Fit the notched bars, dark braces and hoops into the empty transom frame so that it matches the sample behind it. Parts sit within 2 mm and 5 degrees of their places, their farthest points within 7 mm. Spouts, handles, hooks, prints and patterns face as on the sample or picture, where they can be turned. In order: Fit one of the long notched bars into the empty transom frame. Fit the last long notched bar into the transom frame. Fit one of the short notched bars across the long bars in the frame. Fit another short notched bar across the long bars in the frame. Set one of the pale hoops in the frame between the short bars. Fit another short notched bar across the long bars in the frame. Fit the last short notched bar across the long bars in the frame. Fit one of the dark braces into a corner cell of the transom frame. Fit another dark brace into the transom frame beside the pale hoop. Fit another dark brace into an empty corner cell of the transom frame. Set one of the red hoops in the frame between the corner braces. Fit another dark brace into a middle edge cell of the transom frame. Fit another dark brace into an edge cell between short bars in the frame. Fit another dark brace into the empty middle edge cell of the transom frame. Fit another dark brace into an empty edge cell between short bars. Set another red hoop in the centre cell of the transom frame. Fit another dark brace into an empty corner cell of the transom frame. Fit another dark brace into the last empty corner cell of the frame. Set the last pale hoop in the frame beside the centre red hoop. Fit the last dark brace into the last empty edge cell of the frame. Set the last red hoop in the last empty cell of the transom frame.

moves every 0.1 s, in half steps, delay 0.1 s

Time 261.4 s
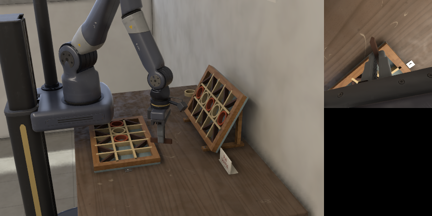C523 R495662563499600496475496403007e471525581

R426524519506542498500
R451526512504528499500
R473526506502518499500
R488516501
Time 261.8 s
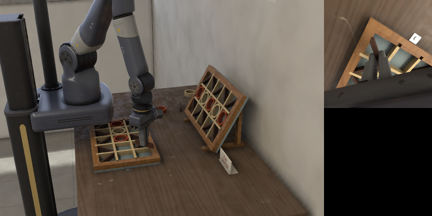C523 R482667566500600500449500414007e468526576

R496504501
hold
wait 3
R502500499
hold
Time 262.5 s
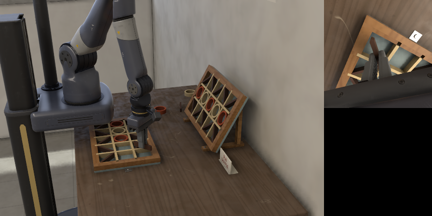C523 R481669566500600500447500415007e469527574

hold
hold
R501504498
R503508495
R501514496
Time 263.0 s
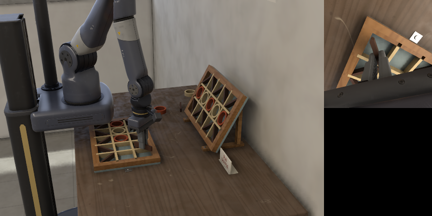C523 R481669566500600500448500415007e470528574

R499520498
R500518500
R500510500
R499506502
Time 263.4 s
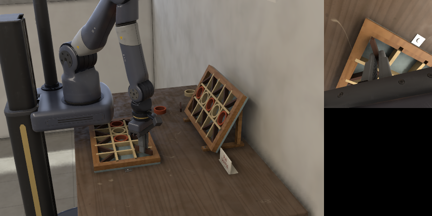C523 R482673565500600500447500415007e472531572

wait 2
R500498500
hold
R500504500502502499500
R500510500501506498500
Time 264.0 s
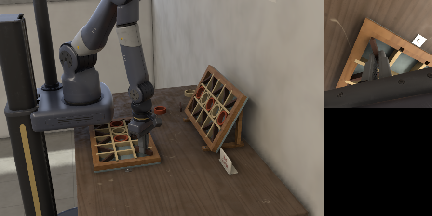C523 R481674565500600500448500415007e473532571

R498514501500508500500
R500516500500508500500
R500522500
R500524500500504500500
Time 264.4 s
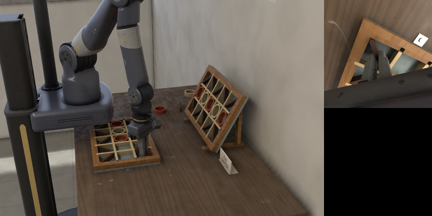C523 R481675565501600500444500417007e474533570

R500522500
R500516500
R500516500500500500500
R500516500500498500500
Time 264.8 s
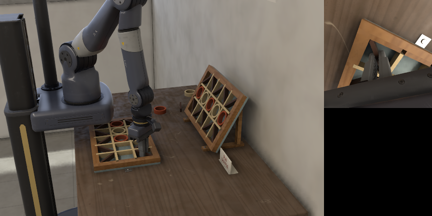C523 R481677565501600500444500417007e475535569

R500514500500500500500
R500510500500504500500
R500510500500506500500
hold
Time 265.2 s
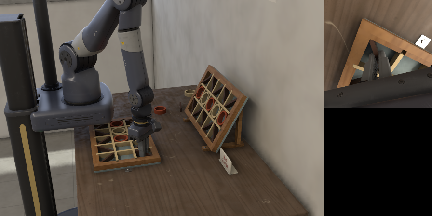C523 R481678565501600500444500417007e475535569

hold
R500506500500504500513
R500502500
hold
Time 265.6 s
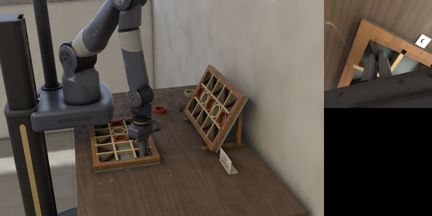C523 R481678565501600500443500418011e475535569

R498496501
hold
hold
R500500500
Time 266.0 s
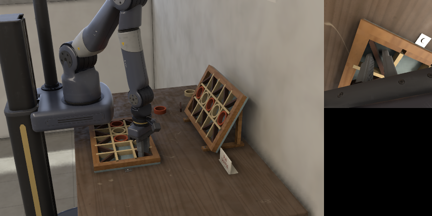C523 R481678565501600500442500418020e475535569

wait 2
R500484500500500500494
R502466506
R509458531500502500500
R518462557500504500500
R530472585500508500500
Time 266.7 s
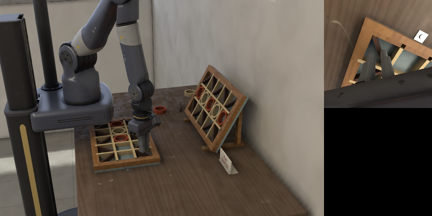C523 R482672568501600500442500419014e473530574

R536484604500512500500
R538492612500512500500
R538494612502514499500
R540496611502516499500
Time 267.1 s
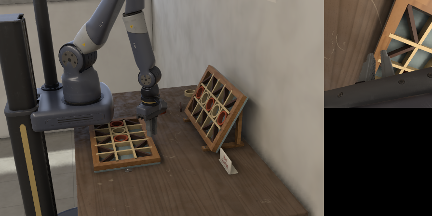C523 R489668589500600499436500423014e477526593

R540496611502516499500
R539498614502516499500
R538498612502518499500
R540498611500518500500
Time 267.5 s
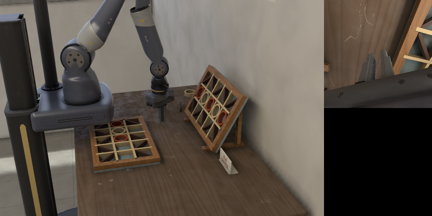C523 R498667614500600500427500431014e480526613

R540498611500518500500
R540500611502518499500
R539500614502518499500
R540500611502518499500
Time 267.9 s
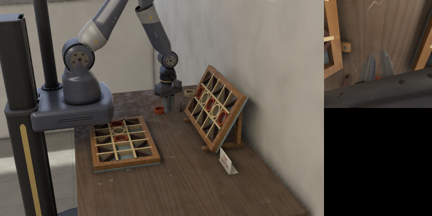C523 R506666638500600499419500442014e480528630

R539500609502518499500
R536500606502518499500
R535500600502516499500
R535500602502516499500
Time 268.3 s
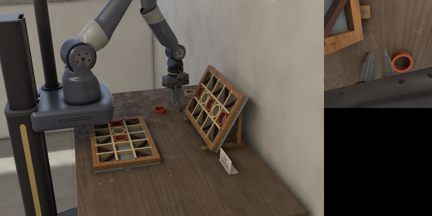C523 R514666663500600499411500454014e479534643

R536500606502516499500
R537500608501516498500
R539502609501516498500
R539502607500514500500
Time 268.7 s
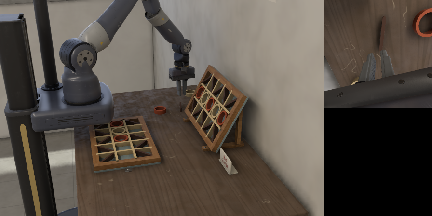C523 R522667686500600500406500465014e480542655

R537504608500512500500
R533504593502510499500
R528504575502508499500
R519506553502506499500
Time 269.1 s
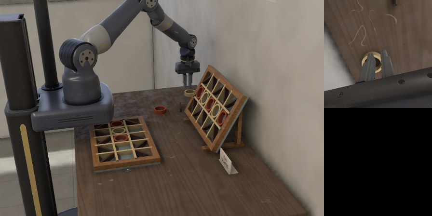C523 R529668710500600499403500474014e482556666

R512508534
R504504515501502498500
hold
hold
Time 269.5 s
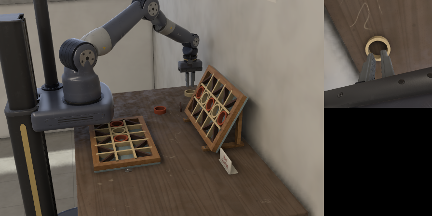C523 R533669718500600499403500477014e483563670

hold
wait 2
R499496496
hold
hold
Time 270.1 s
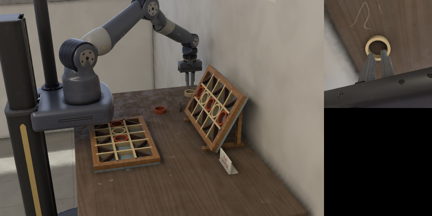C523 R532669718501600500403501478014e482563670

hold
R499516496
R499534496501500502500
R499538496
R499534496
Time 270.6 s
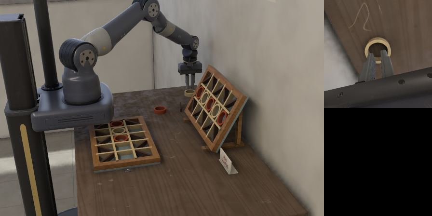C523 R533673718500600500403500478014e483565670

R498522499
R498514499
hold
R499500498
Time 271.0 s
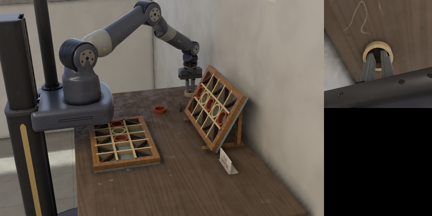C523 R533679718500600500403500478014e484569671

hold
hold
R499498498500498500512
hold
hold
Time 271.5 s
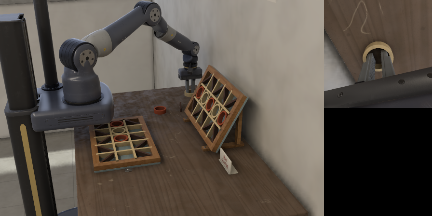C523 R533679718500600500403500477020e484570671

hold
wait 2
R498488499
R498474499
R498454499
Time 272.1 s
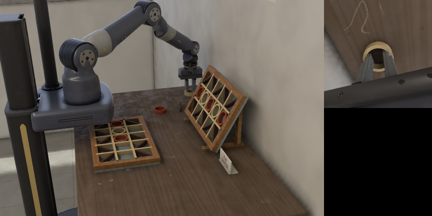C523 R533677718500600500403500477022e484569671

R496440495
R480436481
R465440466
R457456460
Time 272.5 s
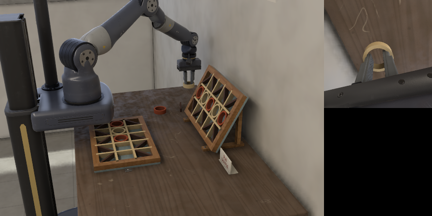C523 R530665715500600500403500477022e482559668

R457478460
R468498469
R479506479
R491506490
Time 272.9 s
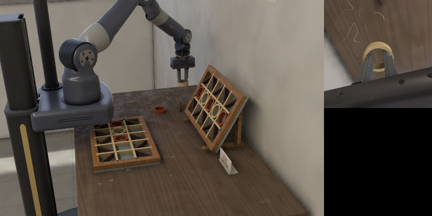C523 R522662708500600500403500477022e477548664

hold
hold
hold
B496502500
B486509500
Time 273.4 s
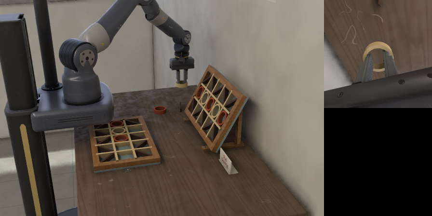C523 R522662708500600500403500477022e477548664

B473517501
R494496500 B464523501
B461525501
B466521501
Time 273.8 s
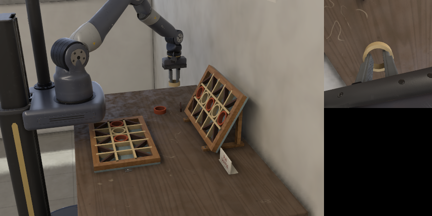C523 R510662712500600500403500476022e465547668

B476515500
hold
hold
hold
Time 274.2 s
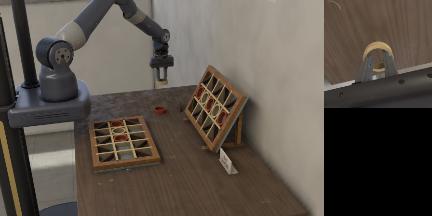C523 R498662716500600500403500476022e454547672

hold
hold
hold
hold
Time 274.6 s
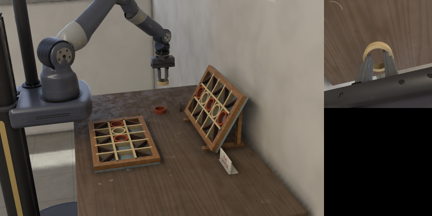C523 R499662716500600500403500476022e454547672

R493496475
R485496448
R477498417
R469500397
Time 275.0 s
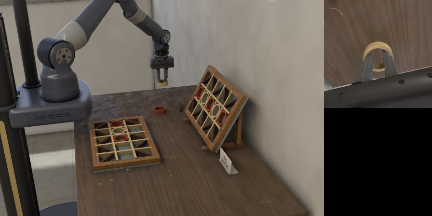C523 R497662711500600500403500476022e454544670

R465500383
R466502381
R465502375
R463502377
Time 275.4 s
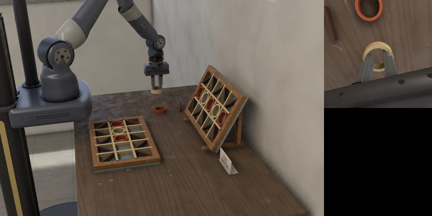C523 R491663686500600500403500476022e453535658

R463504377
R466504379
R465502377
R465504377
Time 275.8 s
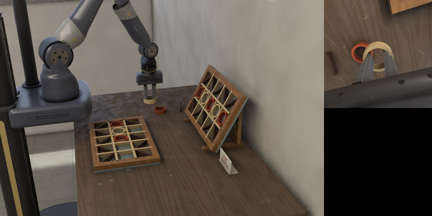C523 R483664659500600500403500476022e454528645

R465504377
R465504375
R465504377
R465506375
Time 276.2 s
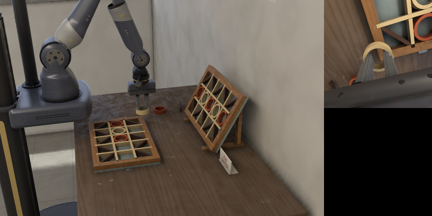C523 R476665633500600500403500477022e455525628

R465506375
R465506377
R465506377
R466508379
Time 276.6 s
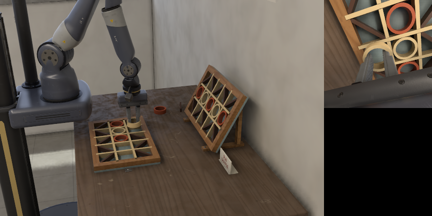C523 R469666606500600500403500477022e455525608

R469508390
R477508413
R484510438
R490510457
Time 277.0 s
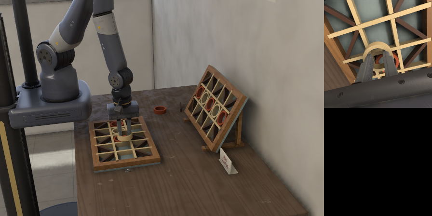C523 R462668583500600500403500477022e450527589

R496506480
R500500494499500498500
hold
hold
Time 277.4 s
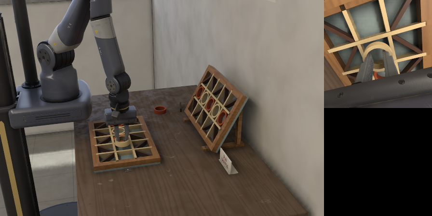C523 R461669577501600500403501476022e449528585

R500510500
R501520502
R501520502
R500512500498500501500
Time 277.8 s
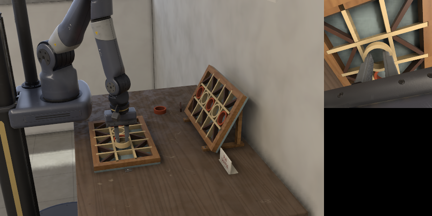C523 R461671577501600500403501476022e451530584

R500504500
hold
hold
hold
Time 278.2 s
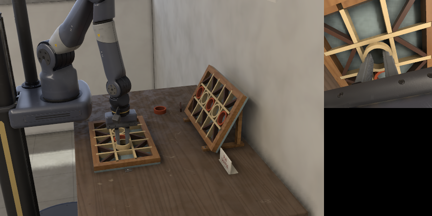C523 R461673577501600499403500476022e452531583

hold
R500502500
R501502502
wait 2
R500502500500462500500
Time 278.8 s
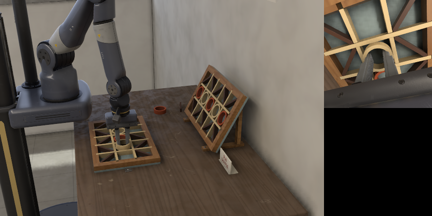C523 R462673577500600499403500476022e452532583

R501504502500422500500
R501506502500408500500
R499506502500408500500
R499504502500406500500
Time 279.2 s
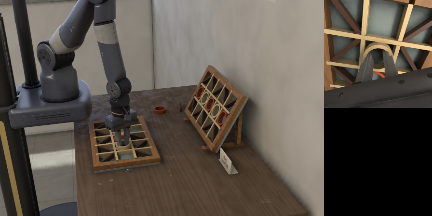C523 R462674578501600499429500430022e453532583

R499504502500406500500
R499504502500406500500
R499504502500408500500
R499506502500406500500
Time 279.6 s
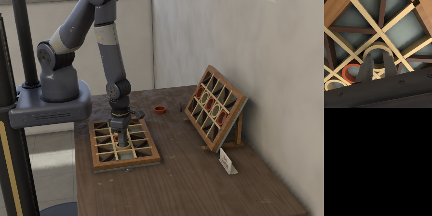C523 R462675578501600499491500400022e454533582

R499506502500406500500
R496504501498406501500
R496504501498406501500
R498504501500408500500
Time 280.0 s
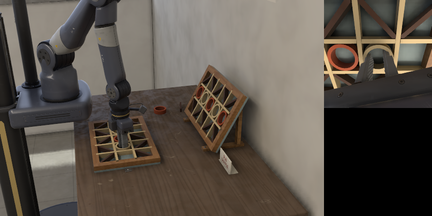C523 R461676578501600500558499419022e454534582

R498504501500410500500
R496504501500406500500
R496504501500412500500
R498506499500446500500
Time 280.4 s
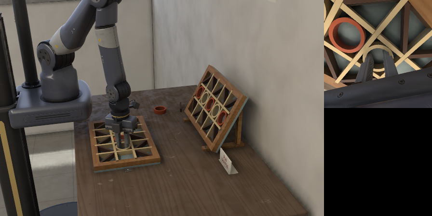C523 R461677578502600501597499474021e455535581

R498508501500480500500
R498510501
hold
hold
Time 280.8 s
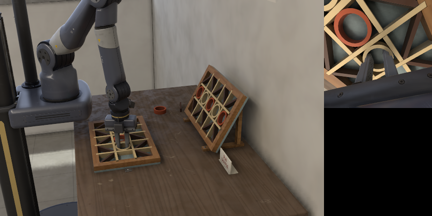C523 R461677578502600501599498490022e455535581

R498506501499500502492
R498502501
hold
hold
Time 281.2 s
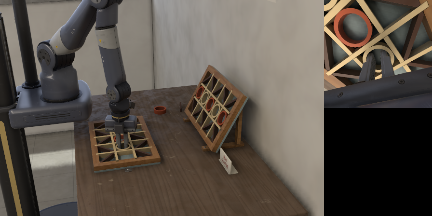C523 R461678578501600500600499490014e455536581

hold
hold
R498482501500500500503
R501464504
R516458527
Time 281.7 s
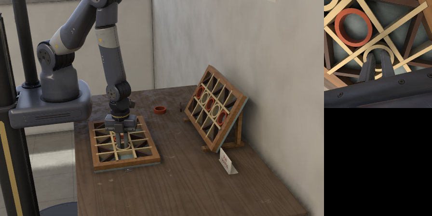C523 R461676578501600500599499490017e454534582

R534460555
R550472581
R558484596500498500500
R562490603
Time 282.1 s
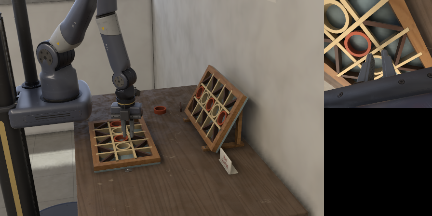C523 R468668589501600500599499490017e453527595

R563494605502498499500
R562496603502498499500
R562498603502498499500
R563498605
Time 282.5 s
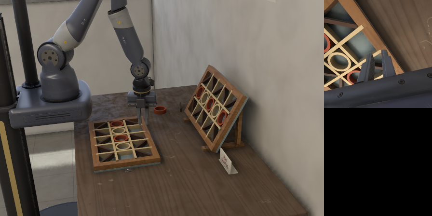C523 R481667612500600500600499492017e458527613

R564500607500498500500
R562500603500496500500
R563500605
R562500603502498499500
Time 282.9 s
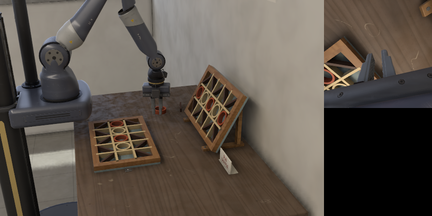C523 R494666635500600499600500494017e461531629

R562502601
R562504601501498498500
R559504600
R554506587502498499500
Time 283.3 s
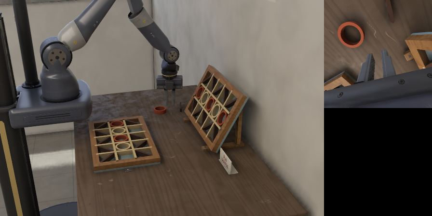C523 R508667658501600499600499495017e465538642

R543508571
R530510548
R519510530
R508506512
